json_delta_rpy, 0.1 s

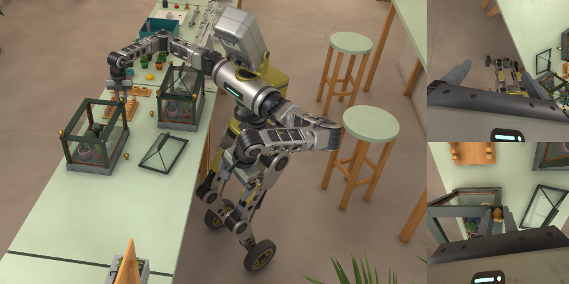R 392 -440 204, 0 0 -100, -84 54 0, 23. L 419 374 382, 0 -26 -97, 0 -97 26, 110. Base. Camera 1031 1019 1315, -48 -58 -66, -79 61 4

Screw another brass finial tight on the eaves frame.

{"right": {"rotation": {"roll": 0.0, "pitch": 0.0, "yaw": -2.3}, "grip": 0.13}}
